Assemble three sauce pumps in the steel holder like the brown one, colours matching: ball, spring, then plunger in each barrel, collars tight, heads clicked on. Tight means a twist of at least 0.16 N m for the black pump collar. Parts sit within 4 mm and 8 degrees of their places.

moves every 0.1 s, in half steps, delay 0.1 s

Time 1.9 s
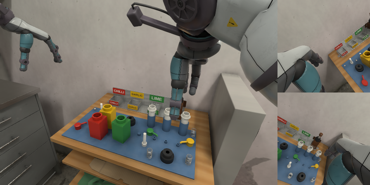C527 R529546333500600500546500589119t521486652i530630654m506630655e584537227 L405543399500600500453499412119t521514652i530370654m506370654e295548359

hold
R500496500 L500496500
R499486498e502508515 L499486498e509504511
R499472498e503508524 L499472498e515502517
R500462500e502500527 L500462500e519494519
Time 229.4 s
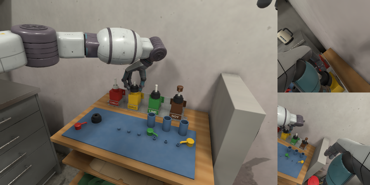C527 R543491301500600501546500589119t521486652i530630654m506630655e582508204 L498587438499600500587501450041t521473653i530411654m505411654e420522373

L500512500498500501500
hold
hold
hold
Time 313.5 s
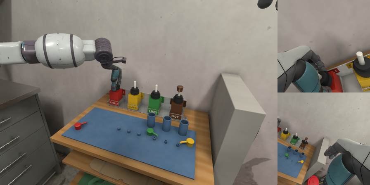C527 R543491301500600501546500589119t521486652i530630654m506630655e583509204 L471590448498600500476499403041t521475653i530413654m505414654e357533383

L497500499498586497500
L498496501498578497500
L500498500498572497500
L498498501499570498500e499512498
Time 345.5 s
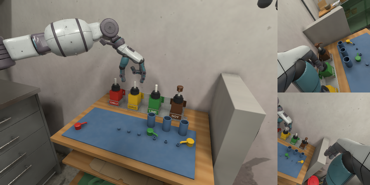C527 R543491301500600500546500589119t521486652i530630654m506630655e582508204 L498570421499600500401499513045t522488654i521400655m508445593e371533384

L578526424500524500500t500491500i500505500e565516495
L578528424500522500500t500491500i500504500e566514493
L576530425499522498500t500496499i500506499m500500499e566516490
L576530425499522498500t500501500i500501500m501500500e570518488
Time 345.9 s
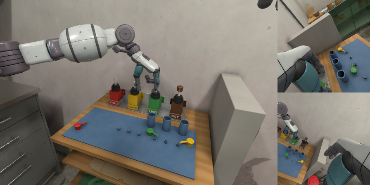C527 R543491301500600500546500589119t521486652i530630654m506630655e583509204 L514576405499600500404499529029t522477654i522409655m508445593e385536383

L576532425500522500500t500499500i500501500e572518484
L576534425500522500500t500497500i500502500e577520481
L576534425500522500500t501487498i502512498m500500497e577520476
L575540426500522500500t500498500i500499500m499500500e578522474
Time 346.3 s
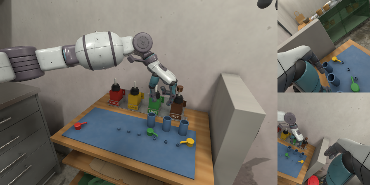C527 R543491301500600500546500589119t521486652i530630654m506630655e582508204 L530582389499600500410499544026t522475653i522412655m509445593e400540379

L573542427499522498500e578522471
L572546430499520498500e576522468
L567552433502520499500
L562560436502518499500
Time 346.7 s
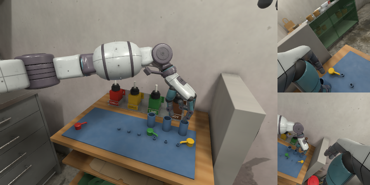C527 R543491301500600500546500589119t521486652i530630654m506630655e583509204 L546591374499600499419500558023t522472653i523412654m508445593e417544373

L546562453500514500500
L531558470500508500500
L513536487
hold
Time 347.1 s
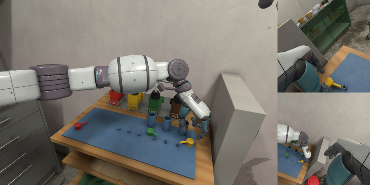C527 R544491301500600500546500589119t521486652i530630654m506630655e583509204 L556603363499600499425500566024t522472653i522411655m508445593e429551366

hold
hold
L502500499
hold
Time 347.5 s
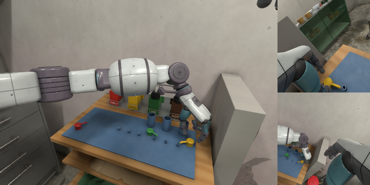C527 R543491301500600500546500589119t521486652i530630654m506630655e582509204 L556605363499600500425500566024t522472653i522411655m508445593e429552365

L502500499
L502500499
hold
hold
hold
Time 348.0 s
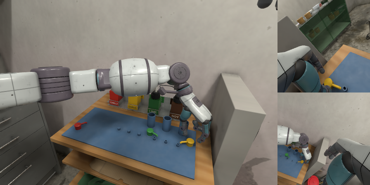C527 R543491301500600500546500589119t521486652i530630654m506630655e583509204 L557605362499600500425500566024t522472653i522411655m508445593e430552365

L498520501e499504498
L499538503e500512496
L499542503
L500532500502502499500
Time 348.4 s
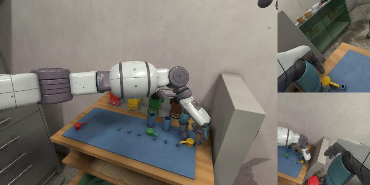C527 R543491301500600500546500589119t521486652i530630654m506630655e582508204 L557610363499600500425500566024t522472653i522411655m508445593e430553365

L500516500
L500506500
hold
hold
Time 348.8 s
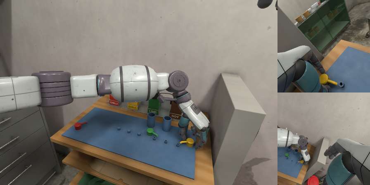C527 R543491301500600500546500589119t521486652i530630654m506630655e582509204 L557613363500600500426500567024t522472653i522411655m508445593e430555364

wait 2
L498500501
hold
L498500501
hold
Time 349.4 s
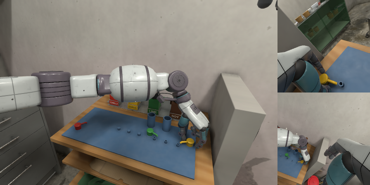C527 R543491301500600500546500589119t521486652i530630654m506630655e582509204 L556613363500600500426500567024t522472653i522411655m508445593e430555364

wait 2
Lt500497500i500503500
Lt500495500i500504500
Li500504500
Lt499496500i500504500
Lt499496500i500504500
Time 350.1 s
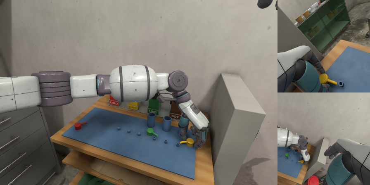C527 R543491301500600500546500589119t521486652i530630654m506630655e582509204 L556613363500600500426500567018t522468653i523415655m508445593e430555364

Lt500496500i501504500
Lt500496500i500504500
Lt501500500i500501500
Lt500497499i500504499m500500499
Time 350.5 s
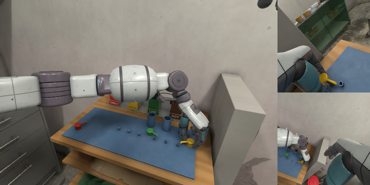C527 R543491301500600500546500589119t521486652i530630654m506630655e582509204 L556613363500600500426500567013t521465654i523418655m508445593e430555364

Lt501493498i501507498m500500496
Lt500490498i501508498
Lt501491498m500500496
Li501508498m500500496
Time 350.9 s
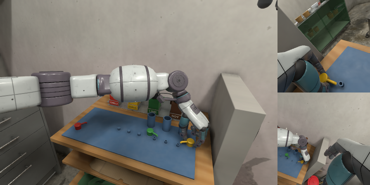C527 R543491301500600500546500589119t521486652i530630654m506630655e582509204 L556613363500600500426500567011t521464653i523419654m508445589e430555364

Lm500500496
Lm500500496
Lm500500496
hold
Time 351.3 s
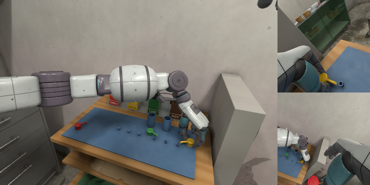C527 R543491301500600500546500589119t521486652i530630654m506630655e582509204 L556613363500600500426500567011t521463653i523419654m508445584e430555364

L500488500m500500496
L498464501500498500500
L492436510500494500500
L480416524500490500500m500499498e472456527
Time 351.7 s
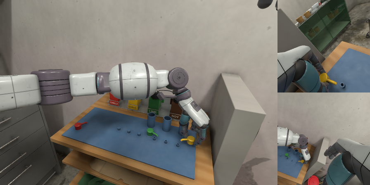C527 R543491301500600500546500589119t521486652i530630654m506630655e582509204 L556608363500600500425500566011t521463653i523419654m509445580e429554365

L467410541500482500500e455450534
L454418556498476501500e440456536
L447430567497472499500e433464536
L442440573497470499500e426468536
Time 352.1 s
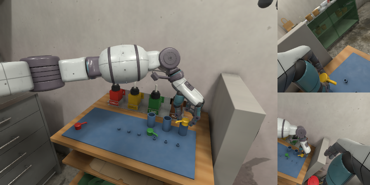C527 R543491301500600501546500589119t521486652i530630654m506630655e582508204 L549591373500600500416499555012t521463653i523419654m509444578e420545371

L439446577499468498500e424470532
L437452578500466500500e423472528
L436456579500466500500e426472524
L436464579500466500500e428476520
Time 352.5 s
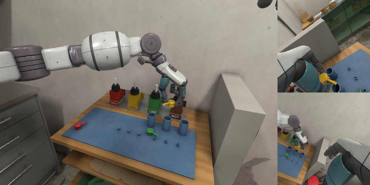C527 R543491301500600501546500589119t521486652i530630654m506630655e582508204 L536580389500600500406500533012t521463653i523419654m509444578e405538378

L436466583500464500500e429476518
L433468583500464500500e429474515
L432472584500464500500
L433472586500464500500
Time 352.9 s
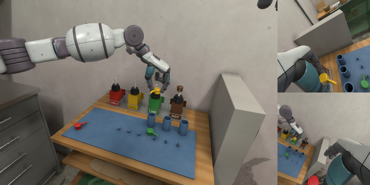C527 R543491301500600500546500589119t521486652i530630654m506630655e583509204 L522573406500600500400500508012t521463653i523419654m509444578e390533382

L432480584500464500500
L433482586502464499500e442480505
L433488583502464499500e445480503
L436494579500466500500e454484502
